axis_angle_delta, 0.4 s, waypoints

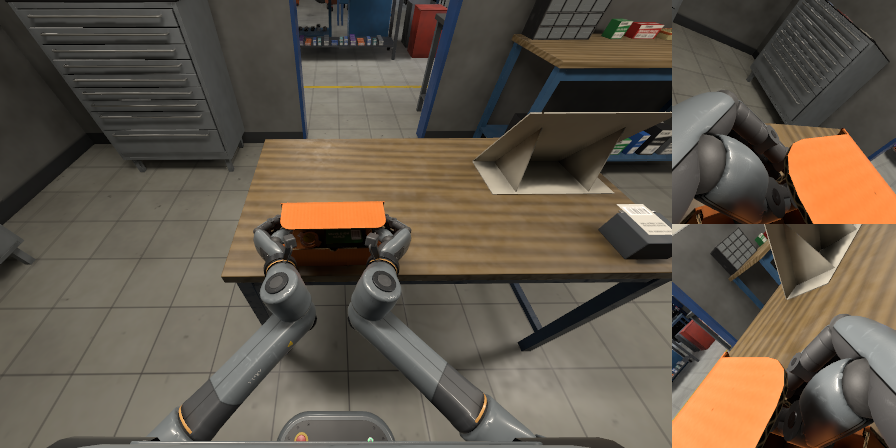R 550 -107 923, 91 33 -26, 32 -94 -9, 1, tips 16 37 123, 24 55 126, 6 54 124, -13 54 120. L 547 125 921, 91 -33 -26, -32 -94 9, 2, tips 16 -37 123, 24 -55 126, 6 -55 124, -13 -57 120. Base. Head 0 49. Camera 127 0 1390, 66 0 -75, 0 -100 0

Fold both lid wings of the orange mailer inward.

right position: -2.9 0.2 -0.2; rotation: 0.01 0.36 0.93 1.0; gripper: 0.5; thumb: 0.0 -0.3 0.0; index: 0.0 0.4 0.0; middle: 0.0 0.3 0.0; ring: 0.0 0.4 0.0
left position: 0.2 -0.3 -0.2; rotation: -0.22 0.63 -0.75 0.7; gripper: 0.0; thumb: 0.2 -0.7 -0.2; index: -0.1 0.9 -0.3; middle: 0.0 0.5 -0.1; ring: 0.0 -0.1 0.0
